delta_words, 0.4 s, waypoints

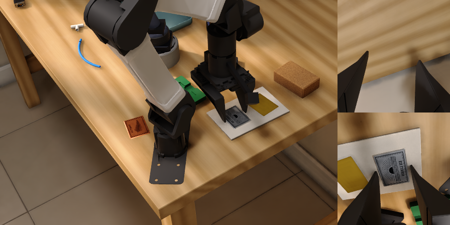R 51 839 879, -3 100 1, -87 -2 -49, 50. L 210 704 1320, -4 100 -3, 10 4 99, 75. Camera 856, -7 68 73, 99 11 0

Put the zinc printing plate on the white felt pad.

R up 4 tipaway 0 open 9 L right 0
